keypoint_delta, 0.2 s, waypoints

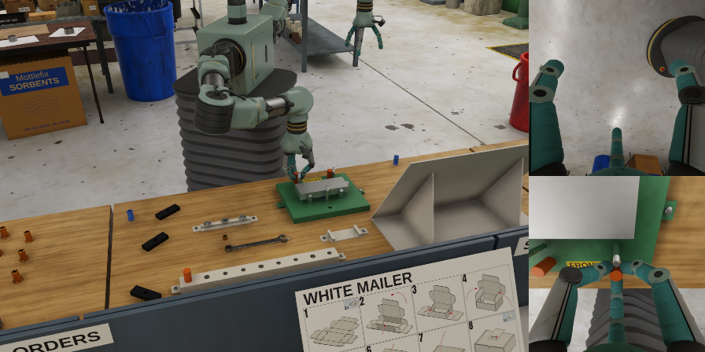R 76 731 1214, 0 100 0, -96 0 27, 13, tips 0 -15 146, 12 7 146, -13 8 146. L 394 553 1937, 0 100 0, -35 0 -94, 142, tips 0 82 147, 71 -41 147, -71 -41 147. Base. Camera 788, -2 52 86, 100 3 0

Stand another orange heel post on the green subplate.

R500509500487500504512500497t500507497i491493495m508495496 L500500500500500500500500500 B500500500
